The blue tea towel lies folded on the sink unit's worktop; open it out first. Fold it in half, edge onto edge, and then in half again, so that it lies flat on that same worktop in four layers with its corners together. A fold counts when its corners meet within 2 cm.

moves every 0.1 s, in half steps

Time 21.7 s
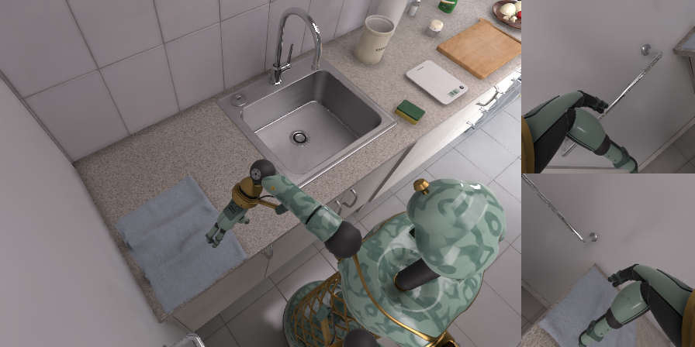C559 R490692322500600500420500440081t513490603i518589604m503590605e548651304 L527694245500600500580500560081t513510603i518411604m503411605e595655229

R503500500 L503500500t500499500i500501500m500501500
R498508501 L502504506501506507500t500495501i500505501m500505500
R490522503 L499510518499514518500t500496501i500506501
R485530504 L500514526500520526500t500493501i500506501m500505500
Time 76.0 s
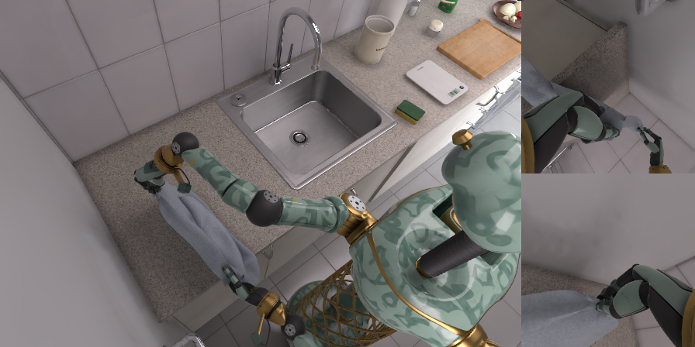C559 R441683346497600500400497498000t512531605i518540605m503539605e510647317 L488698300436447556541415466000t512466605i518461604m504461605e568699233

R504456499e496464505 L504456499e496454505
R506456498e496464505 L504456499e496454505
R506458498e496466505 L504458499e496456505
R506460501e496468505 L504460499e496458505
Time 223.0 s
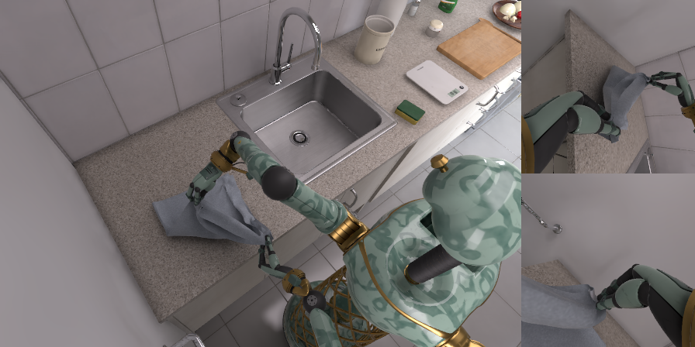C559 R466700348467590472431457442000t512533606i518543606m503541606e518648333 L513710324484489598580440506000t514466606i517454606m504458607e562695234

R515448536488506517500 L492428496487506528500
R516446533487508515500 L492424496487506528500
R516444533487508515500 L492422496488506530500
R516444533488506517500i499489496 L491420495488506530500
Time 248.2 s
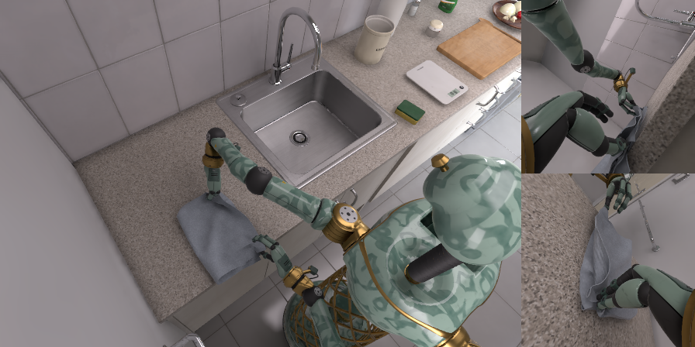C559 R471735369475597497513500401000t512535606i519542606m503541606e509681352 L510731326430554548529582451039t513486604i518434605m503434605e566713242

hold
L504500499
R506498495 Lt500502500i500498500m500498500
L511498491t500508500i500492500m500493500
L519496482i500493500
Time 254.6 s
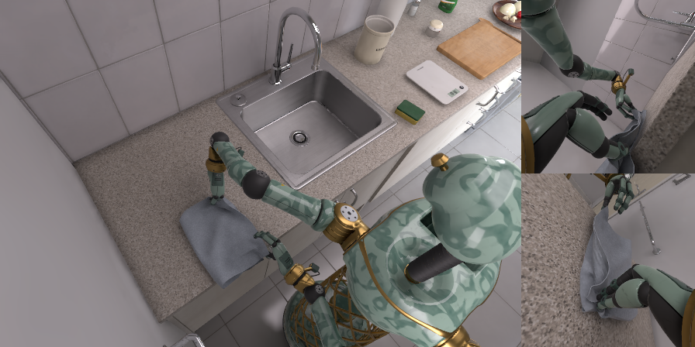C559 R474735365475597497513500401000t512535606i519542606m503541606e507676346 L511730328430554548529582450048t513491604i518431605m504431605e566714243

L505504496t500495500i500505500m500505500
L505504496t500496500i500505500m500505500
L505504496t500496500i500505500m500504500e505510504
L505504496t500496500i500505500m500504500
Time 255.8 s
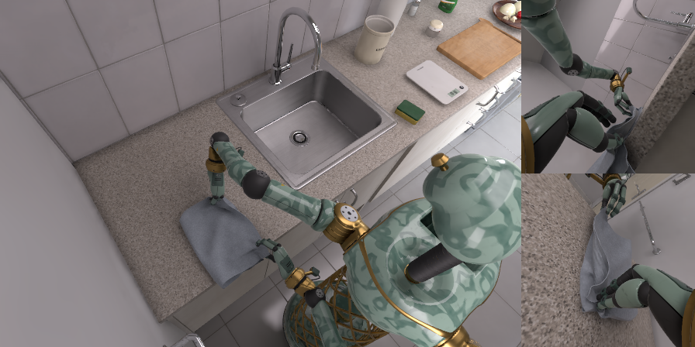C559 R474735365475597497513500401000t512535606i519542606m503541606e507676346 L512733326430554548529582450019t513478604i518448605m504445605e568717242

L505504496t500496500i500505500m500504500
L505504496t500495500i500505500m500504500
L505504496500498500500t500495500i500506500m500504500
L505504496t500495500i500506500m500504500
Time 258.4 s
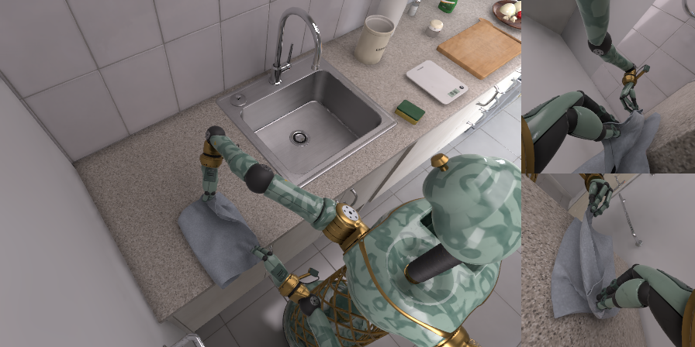C559 R469726363479597492498491400000t512535606i519542606m503541606e509673349 L508726321443553562549583474000t513468606i518458606m503459606e569717238

R489474489494512499500 L481472482523498477500
R486474485494512499500 L480470480524498476500
R486474485494512499500 L480470480526498478500
R486474485494510499500 L478470479524496479500
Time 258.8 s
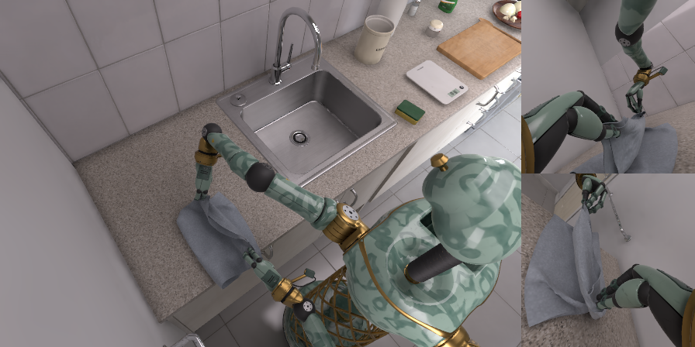C559 R465720360479597490489487401000t512535606i519542606m503541606e509671349 L502720317451550571564577489000t512468606i518458606m503459606e568714236

R486474485493510498500 L478470479523496477500
R486474485492512499500 L480470480524498476500
R488474484493512501500 L480470480524498476500
R486474483494512499500 L480472480523496477500
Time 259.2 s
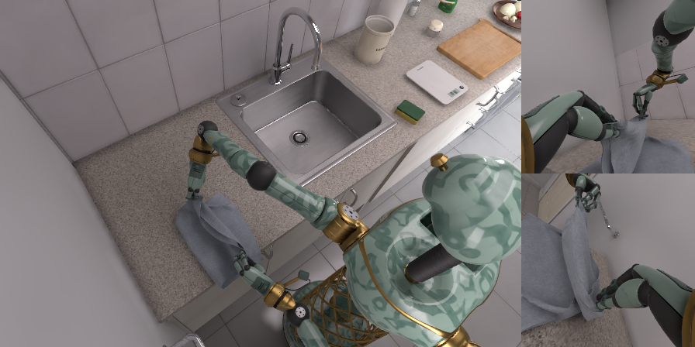C559 R461715358480597487480482404000t512535606i519542606m503541606e510670349 L497713313459545579577564504000t512467606i518458605m503458606e566709235

R486474483493512498500 L481474479522492480500
R484474482493512498500 L481474479521492481500
R485476484493512498500 L480474480521492481500
R486476483493512498500 L481474482521492481500
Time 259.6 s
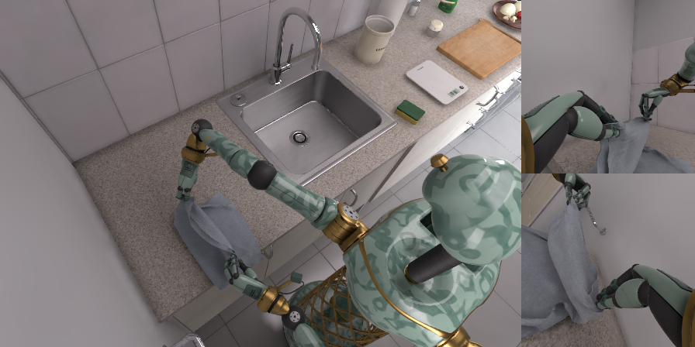C559 R456710355480597484472479406000t512535606i519542606m503541606e510670350 L493708309460539583584552516000t512467606i518458605m503458606e565705234

R486474483494514499500 L482474481522492480500
R486474483494514499500 L482474481524490482500e493488508
R488478481493512498500 L484476482521492484500e493490511
R497488487494506499500 L491484489513496490500e493492511
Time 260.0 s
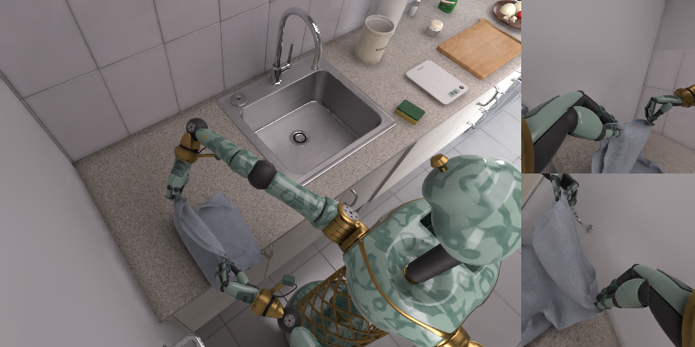C559 R451704351481596481462475411000t512535606i519542606m503541606e510670351 L487702305460530587589534529000t512467606i518458605m503458606e564702234

R505496494
hold
Lt502484495
hold
hold
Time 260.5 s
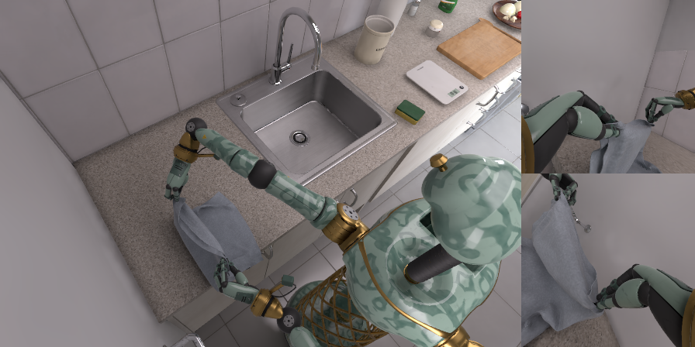C559 R451704351480596480462474411000t512535606i519542606m503541606e510671351 L487702305460529587589534530000t512467606i519458606m503458606e564701234

Li498509496
L506502498499500498500
hold
hold
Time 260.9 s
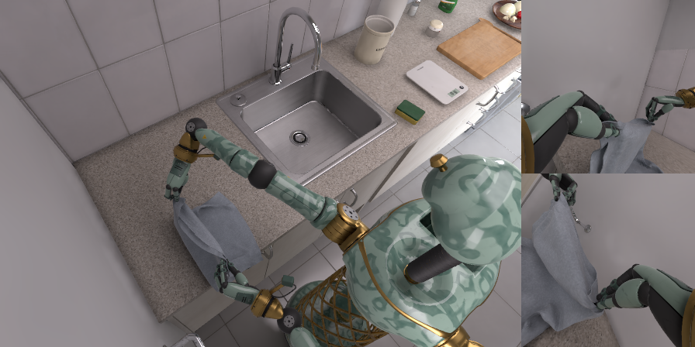C559 R451704351480596480462474411000t512535606i519542606m503541606e511671351 L487702305460530587590533530000t512466606i517457606m503458606e564701233

hold
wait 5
R504492489494508499500 L495490491509496495500
R495484481490514497500 L486482483517494489500
R493482478489516496500 L484478479520492487500
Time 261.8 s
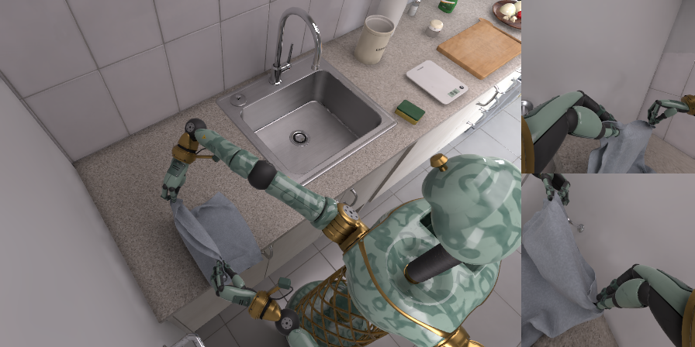C559 R449702349480595477456471415000t512535606i519542606m503541606e510670350 L485700302459525588590526535000t512466606i517457606m503458606e563700233

R493482478488516497500 L484478479520492487500
R493482478488516497500 L485480481520492487500
R492484481489516499500 L485482481520492487500
R491492479488516501500 L485490481519492488500
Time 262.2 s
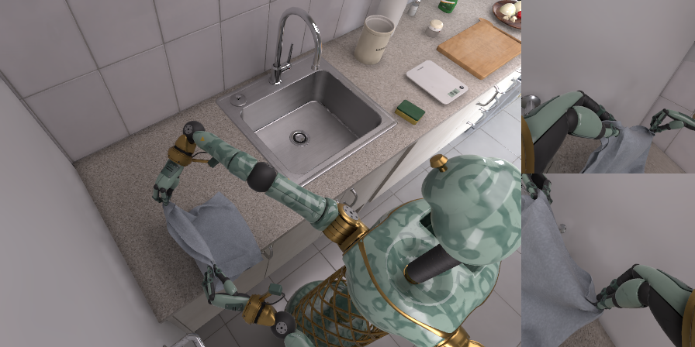C559 R445698345479593471446464424000t512535606i519542606m503540606e510667347 L480695298456516588590510543000t512466606i517456606m503458606e563697234

R490500477491518505500 L485500481514490489500
R488502479493518508500 L485506481514490489500
R490502480495516506500 L489510483513492490500
R503506490497510502500 L501516494
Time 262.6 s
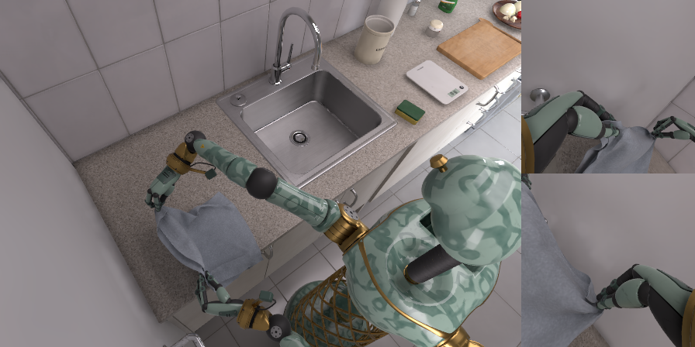C559 R441699341472591469438458433000t513535606i519542606m503540605e510663340 L476697295452511587587499549000t512466606i517456606m503458606e562698235

R514510502498504501500 L511518504497502500500
R514506505 L513512507494502502500
L510504503
hold
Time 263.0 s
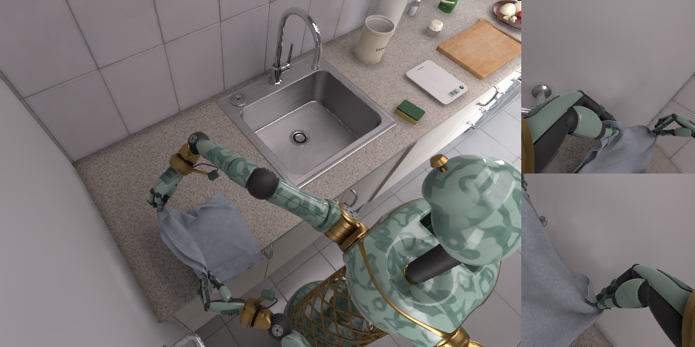C559 R442700342471591469438458434000t513535606i519542606m503540605e510662339 L477699296452513587588501548000t512466606i517456606m503458606e563700235

hold
hold
hold
hold
hold
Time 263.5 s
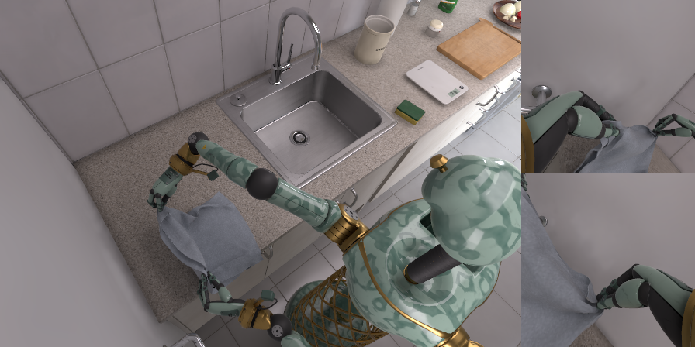C559 R442700342471591469438458434000t513535606i519542606m503540605e510662339 L477699296452513587588501548000t512466606i517456606m503458606e563699235

R512500506502496499500 L516504508489506506500
R520500512503494500500 L527512515477510513500
R523500513503492500500 L531514517472512517500
R523502513503490500500 L531516517474512518500
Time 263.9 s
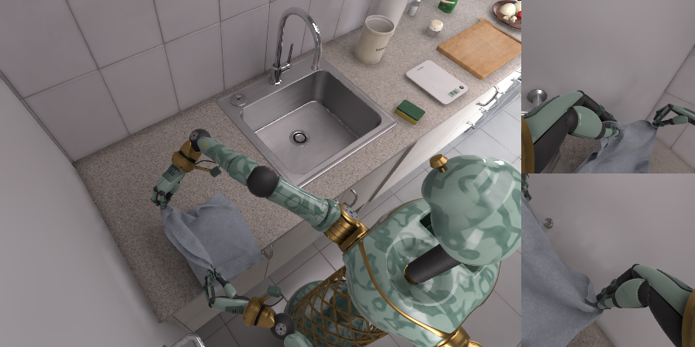C559 R445700344473591470441459431000t512535606i519542606m503540605e510662341 L481702298456521587590514542000t512466606i517456606m503458606e563700233

R523508513506490501500 L529518518474510518500
R523510513507490499500 L528520519474510518500
R523514513507488499500 L525522516475508520500
R524516512507488499500 L527522515475508520500
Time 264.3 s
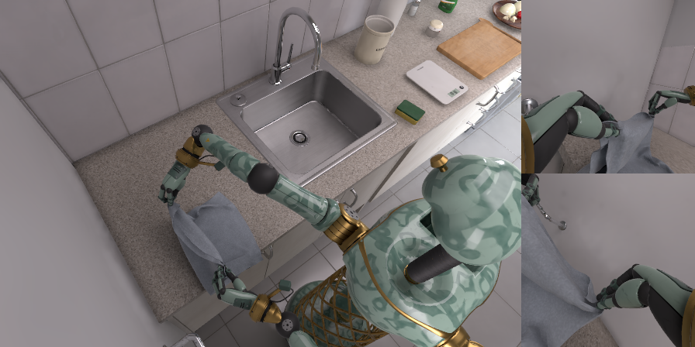C559 R448703347475593471447462424000t512535606i519542606m503540605e510664344 L486706302458532585589534531000t512466606i517456606m503458606e564703233

R527516512510488500500 L527524515476508518500
R527514512510488500500 L525524516476508518500
R526516510507488499500 L526522518475510520500
R524520512507488499500 L528522516475510520500e503516508
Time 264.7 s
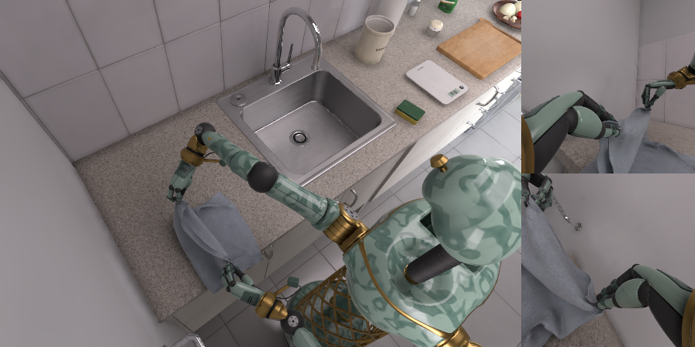C559 R453706351478594475454467418000t512535606i519542606m503540606e510665346 L491712306458542581584551517000t512466606i517456606m503458606e565706233

R525522513511484501500 L527524515475506520500e505520509
R528524513512482503500 L525524516473504521500
R528526513512482503500 L525524516474504522500
R528528513512482503500 L528526516474506522500
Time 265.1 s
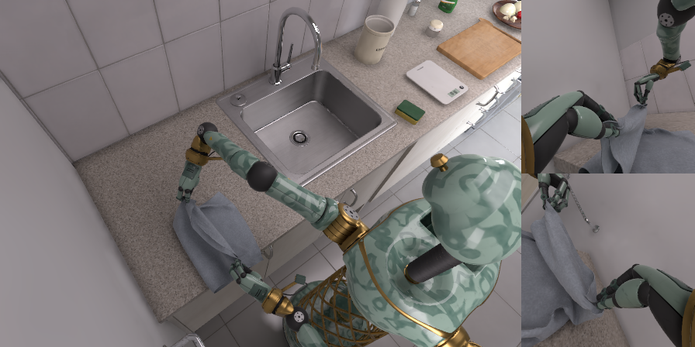C559 R457712354479596481465474410000t512535606i519542606m503541606e510667347 L496718309454550573575566502000t512466606i517457606m503458606e567710233

R530528512512480503500 L528526516474506522500
R527528512512480503500 L526526518474506522500
R528528513511482501500 L526524518474506522500
R527526512510482503500 L525522516478504520500
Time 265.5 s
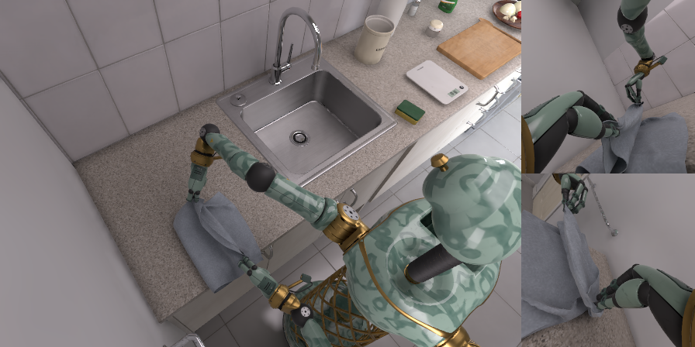C559 R462718357479597486478481404000t512535606i519542606m503541606e509670348 L500723312448555566564576487000t512466606i517457606m503458606e568713234

R519516505507488502500 L517514509487502513500
L510504503
hold
hold
hold
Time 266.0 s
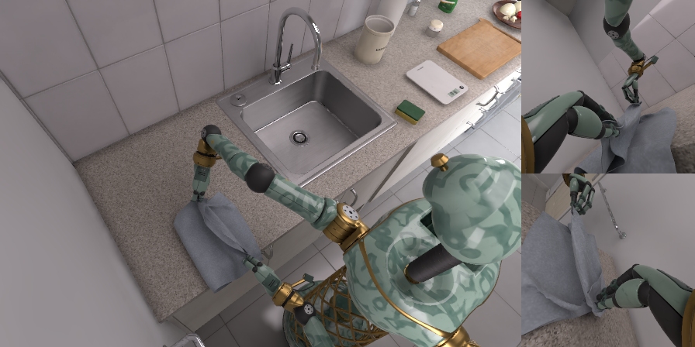C559 R464721359479597488485485402000t512535606i519542606m503541606e509671348 L503726314445556562558579480000t512466606i517457606m503458606e568714235

hold
L503498500498500501500
hold
L502498499
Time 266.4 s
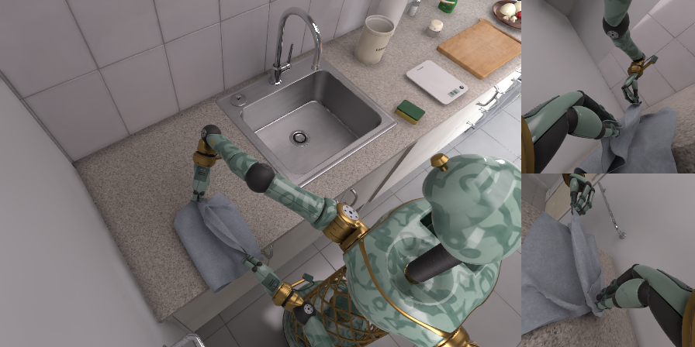C559 R464721359479597488484484402000t512535606i519542606m503541606e509671348 L502726314445556562558579479000t512466606i517457606m503458606e568713235

hold
hold
hold
hold
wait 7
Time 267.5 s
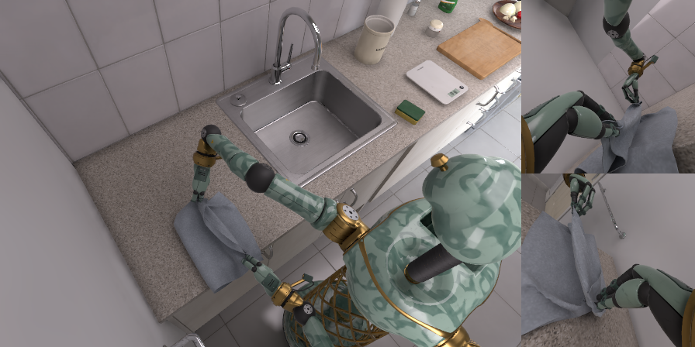C559 R464721359479597488484484402000t512535606i519542606m503541606e509671348 L502726314445556562558579479000t512466606i517457606m503458606e568713235

hold
hold
hold
hold
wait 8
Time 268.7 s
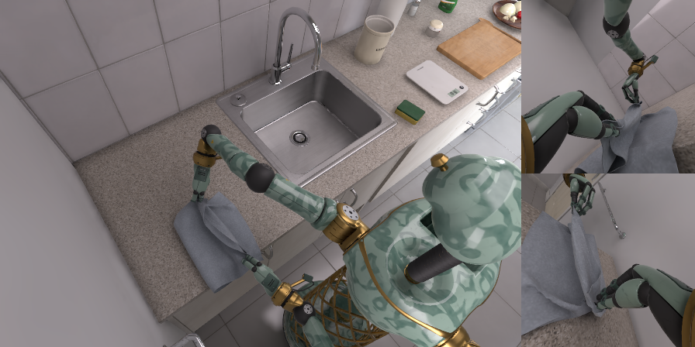C559 R464721359479597488484484402000t512535606i519542606m503541606e509671348 L502726314445556562558579479000t512466606i517457606m503458606e568713235

hold
hold
hold
hold
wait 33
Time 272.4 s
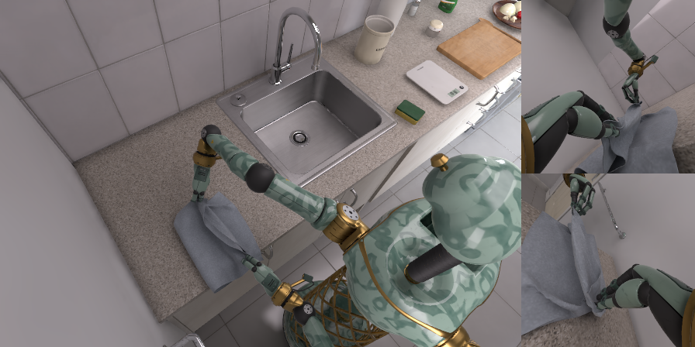C559 R464721359479597488484484402000t512535606i519542606m503541606e509671348 L502726314445556562558579479000t512466606i517457606m503458606e568713235

hold
hold
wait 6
R507502499 L506500501
R514510505504494502500 L512506506493502508500
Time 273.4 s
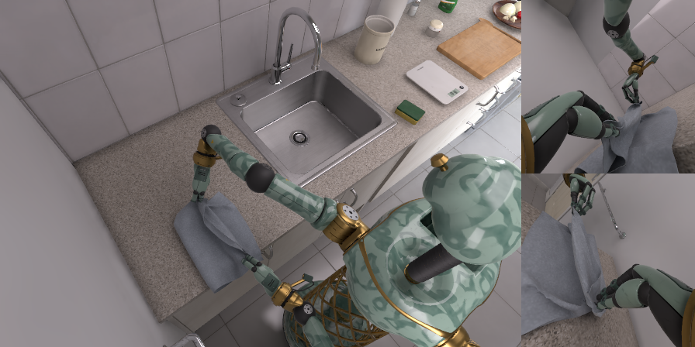C559 R464721359479597488484484402000t512535606i519542606m503541606e509671348 L502726314445556562558579479000t512466606i517457606m503458606e568713235

R520520510507490502500 L517512509485502514500
R524524512508488504500 L519516511484502515500
R525524513508486504500 L520518512484504518500
R524524512508486504500 L520518512484504518500e504516512
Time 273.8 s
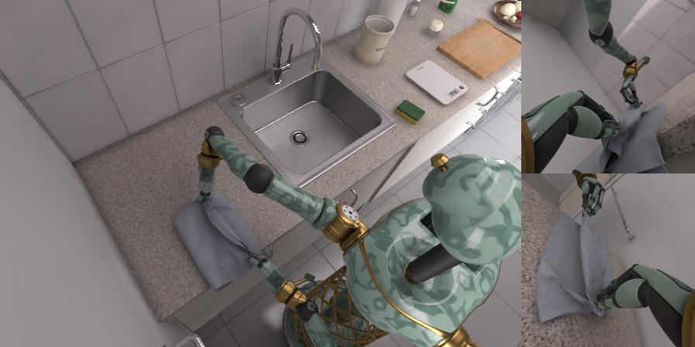C559 R468726362478597491494490401000t512535606i519542606m503541606e509672349 L505729317440556556548582469000t512466606i517457606m503458606e569715236

R523524510508486504500 L519516511482504516500e504514512
R522524508510486503500 L517516509482504516500m501506497e501508512
R521524507510484503500 L516518508485504517500e500506513
R518524506509484505500 L515520509485504517500e500506513
